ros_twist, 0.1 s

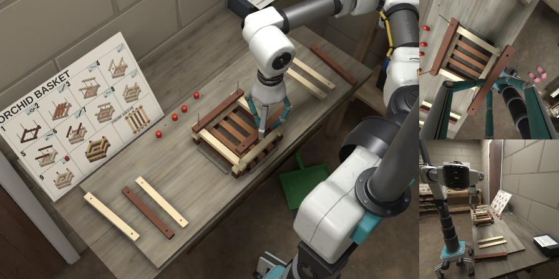R 327 -157 182, -4 1 -100, -100 -1 4, 26, tips 0 -16 198, 17 11 199, -18 11 201. Base. Camera -75 430 1264, 38 -36 -85, -70 -71 -1

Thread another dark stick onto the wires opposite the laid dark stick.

twist: {linear: {x: 0.025, y: -0.002, z: -0.006}, angular: {x: 0.02, y: 0.12, z: -0.01}}
gripper: {position: 0.011}
thumb: {thumb_x: 0.000, thumb_y: 0.000, thumb_z: 0.000}
index: {index_x: 0.000, index_y: 0.000, index_z: 0.000}
middle: {middle_x: 0.000, middle_y: 0.000, middle_z: 0.000}
cmd_vel: {linear: {x: 0.000, y: 0.000}, angular: {z: 0.00}}
